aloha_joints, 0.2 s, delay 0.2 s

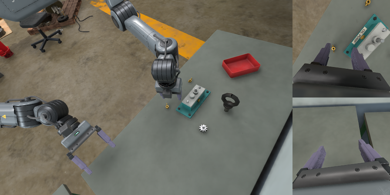R joints 12 49 -53 110 13 -49 -133, 524 -245 954, 79 0 -62, 10 -99 12, 94. L joints 32 -4 -14 57 -47 -99 -2, 536 122 885, -9 21 -97, 89 45 1, 59. Torso joints 561. Base. Camera 818 -193 1456, -51 34 -79, 73 65 -20
[0.551, -0.077, -0.238, 0.989, -0.826, -1.734, -0.037, 0.63, 0.214, 0.864, -0.917, 1.916, 0.229, -0.862, -2.313, 1.00, 0.561, 0.000, 0.000, 0.000]

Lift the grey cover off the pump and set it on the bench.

[0.668, 0.081, -0.684, 1.003, -1.073, -1.647, -0.319, 0.63, 0.213, 0.863, -0.917, 1.916, 0.228, -0.862, -2.312, 1.00, 0.561, 0.000, 0.000, 0.000]
